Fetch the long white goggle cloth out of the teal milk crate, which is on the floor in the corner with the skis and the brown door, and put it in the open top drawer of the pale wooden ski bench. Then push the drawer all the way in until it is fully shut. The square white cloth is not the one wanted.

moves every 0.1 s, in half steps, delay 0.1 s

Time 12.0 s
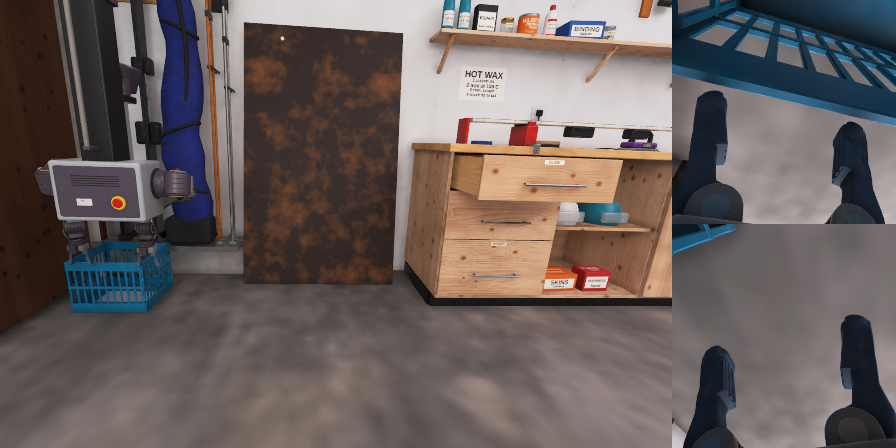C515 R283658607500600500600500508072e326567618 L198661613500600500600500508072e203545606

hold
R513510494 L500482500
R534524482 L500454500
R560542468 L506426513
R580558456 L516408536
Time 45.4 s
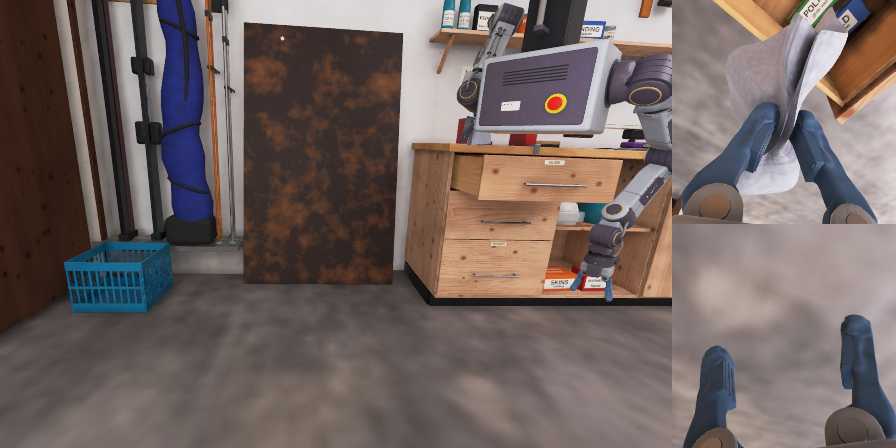C515 R698613476500600500565500424072e733506481 L654480614499600502549502413007e639403555

L635510530513498500500
L642516531516498499500
L641532533516498499500
L630554536517498498500
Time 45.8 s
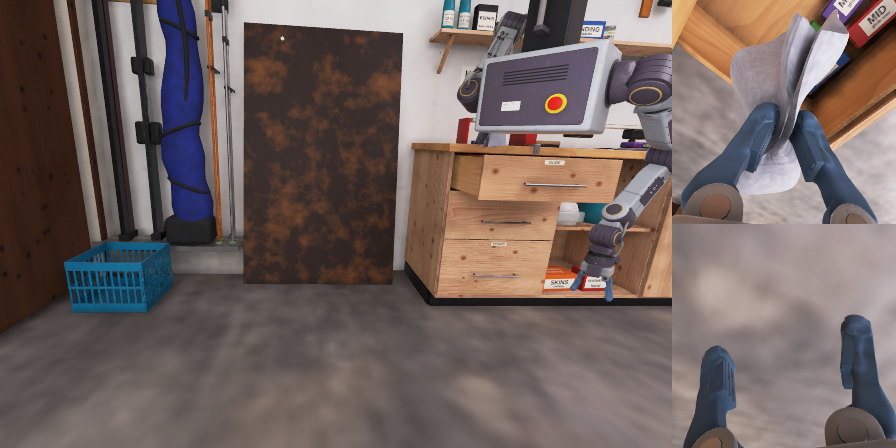C515 R698612476500600500565500424072e733506481 L676483619498599510550510414007e648408560

L603586536515498497500
L572612535514498498500
L541632533514500498500
L522642532513498500500
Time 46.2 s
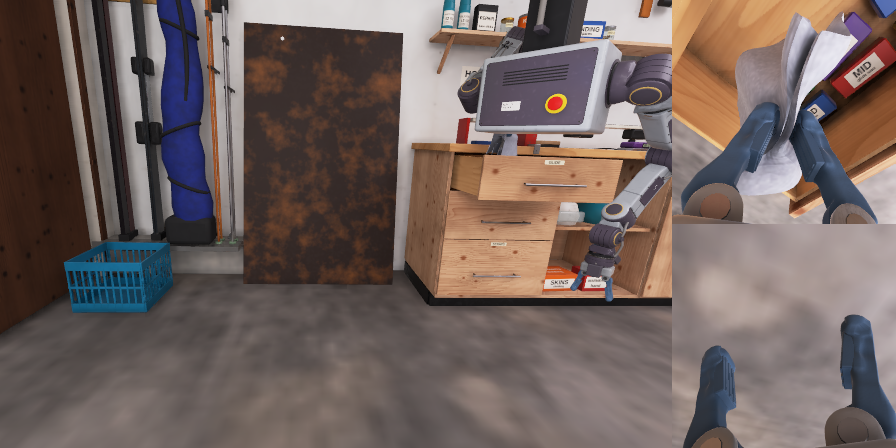C515 R698612476500600500565500424072e733506481 L690501625498598518551516416007e658418567

L508646531512498499500
L502646530512498499500
L499638529
L498630526507500499500
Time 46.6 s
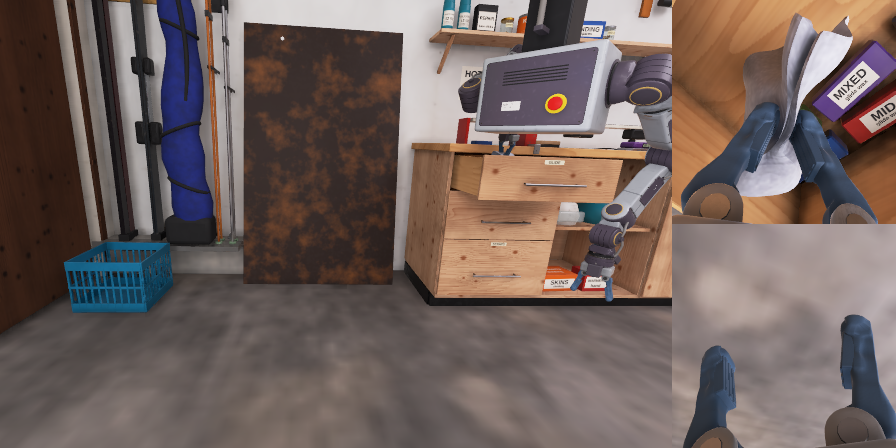C515 R698612476500600500565500424072e733506481 L691521629498597522552520417007e665431573

L497618523
L498608521
L497594519
L496580516503500499535
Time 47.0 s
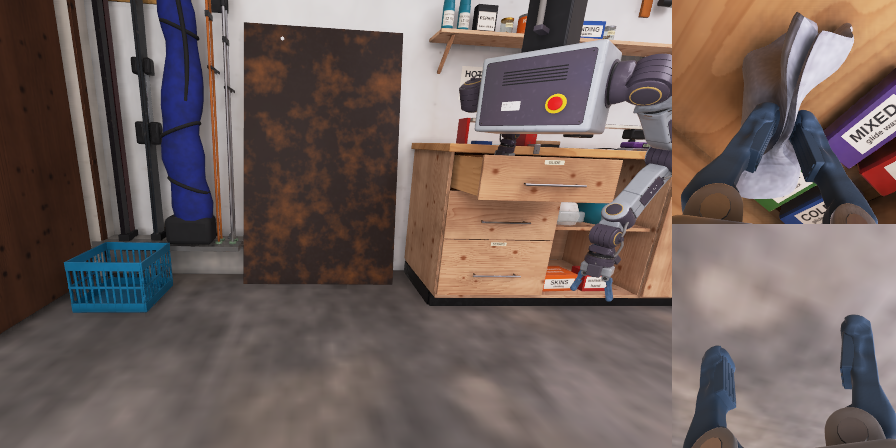C515 R698612476500600500565500424072e733506481 L690538633498597524552521417007e668443579

L498554512
hold
L498512504
hold
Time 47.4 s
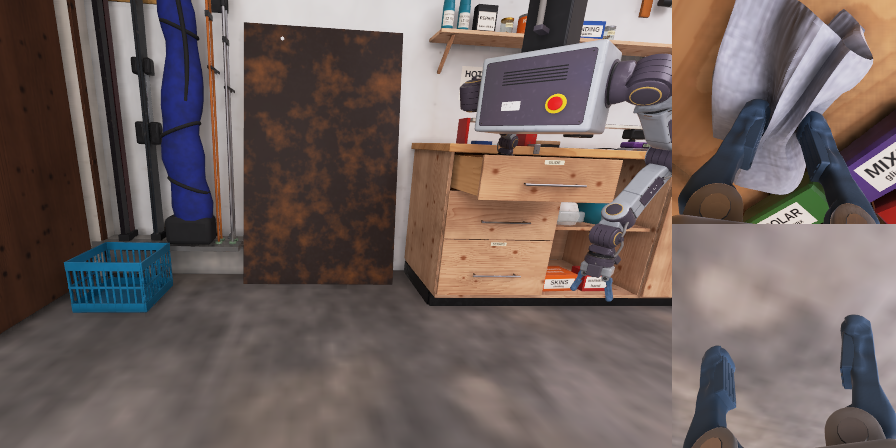C515 R698612476500600500565500424072e733506481 L690545634498597525552522418028e669449582

hold
hold
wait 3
L500476496
L501450489
